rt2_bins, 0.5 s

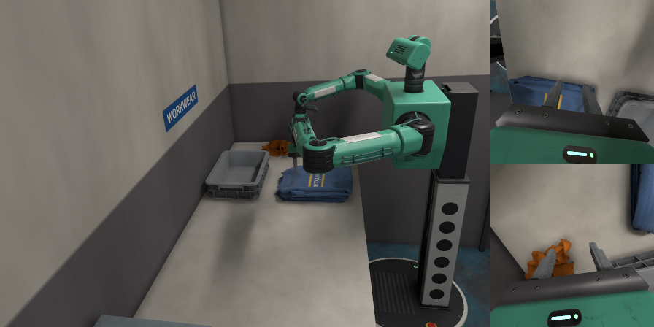R 549 -476 177, 0 1 -100, 14 99 0, 65. L 504 96 223, 0 0 -100, 100 0 0, 38. Base. Camera 366 1657 1016, 22 -88 -43, -98 -20 -9

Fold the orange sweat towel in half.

0 140 99 92 128 127 153 105 128 128 128 128 128 128 167 128 128 128
